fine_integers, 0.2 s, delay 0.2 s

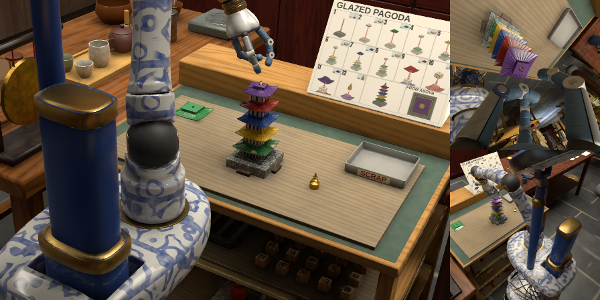R 509 -11 1102, 0 -46 -89, 0 -89 46, 38, tips 0 16 121, 28 16 147, -28 16 146. Base. Camera -944 -722 1777, 76 42 -50, 50 -87 4
50855,-1115,110184,26644,18,-28,3761,0,1610,12071,2797,1597,14685,-2786,1593,14646,0,0,0

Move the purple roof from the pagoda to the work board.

50953,-1127,108156,26641,59,-61,3760,0,1594,12089,2802,1598,14680,-2793,1592,14640,-5,1,-1
